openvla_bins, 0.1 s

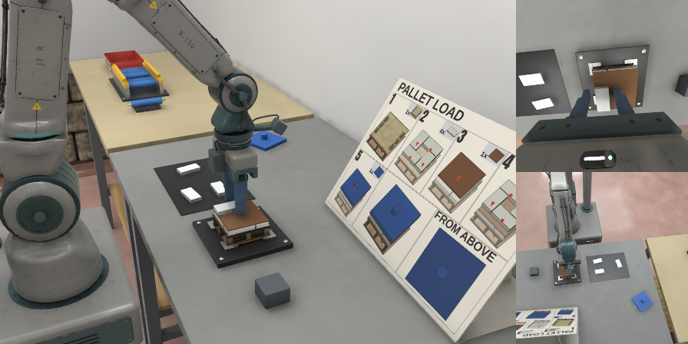R -44 56 952, 0 89 46, 41 42 -81, 44. Base. Camera 552, 0 -89 -46

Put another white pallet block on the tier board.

126 120 129 128 126 127 102 128 128 128
